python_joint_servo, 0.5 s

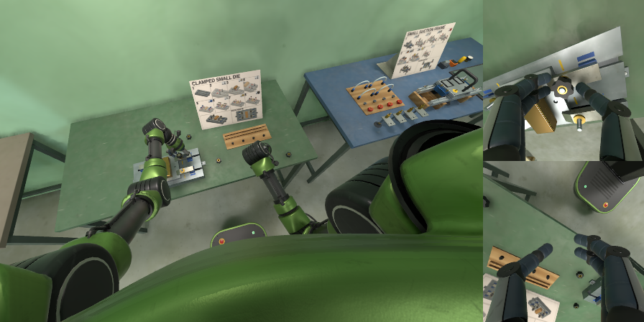R joints -16 -12 118 -36 -87 -119, 417 -193 173, 0 0 -100, -64 76 0, 32, tips 0 -25 145, 12 24 146, -12 24 146. L joints 2 30 51 28 -97 63, 620 208 92, 5 13 -99, -41 -90 -14, 38, tips 0 28 146, 12 -27 146, -12 -27 147. Torso joints 833. Base. Camera 94 -15 957, 42 -11 -90, -25 -97 0
right.servo_j([-0.273, -0.208, 2.055, -0.624, -1.520, -2.070])
right.gripper.move(0.032)
right.move_thumb(0.000, -0.025, 0.145)
right.move_index(0.012, 0.024, 0.146)
right.move_middle(-0.012, 0.024, 0.146)
left.servo_j([0.038, 0.530, 0.896, 0.492, -1.690, 1.098])
left.gripper.move(0.038)
left.move_thumb(0.000, 0.028, 0.146)
left.move_index(0.012, -0.027, 0.146)
left.move_middle(-0.012, -0.027, 0.147)
torso.move(0.833)
base.move(0.000, 0.000, 0.000)

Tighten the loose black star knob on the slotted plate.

right.servo_j([-0.273, -0.207, 2.053, -0.624, -1.520, -2.070])
right.move_index(0.012, 0.025, 0.147)
left.servo_j([0.039, 0.386, 1.126, 0.481, -1.200, 2.095])
left.move_thumb(0.000, 0.027, 0.145)
